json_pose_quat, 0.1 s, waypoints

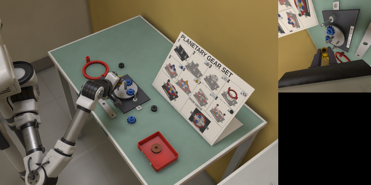R 620 -92 992, 65 49 -58, -62 -9 -78, 21. Base. Camera 311 -909 1932, 29 59 -76, 90 -44 0
{"arm": {"position": [0.620, -0.092, 0.992], "rotation": [0.435, -0.725, 0.515, -0.141], "gripper": 0.021}, "base": [0.000, 0.000, 0.000]}

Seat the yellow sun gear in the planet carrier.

{"arm": {"position": [0.631, -0.084, 0.995], "rotation": [0.383, -0.830, 0.309, -0.263], "gripper": 0.000}}
